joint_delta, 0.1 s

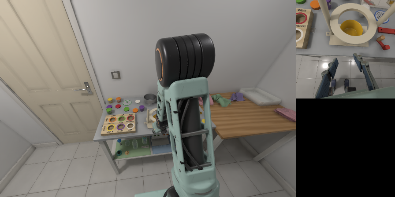R joints -14 23 -15 141 -9 -8 -7, 451 -16 921, 42 -7 -90, 26 -95 19, 60. Torso joints 406. Base. Camera 7 124 1557, 80 -10 -59, -13 -99 0

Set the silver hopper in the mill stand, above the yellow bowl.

R475486472498413517400500 B500500500
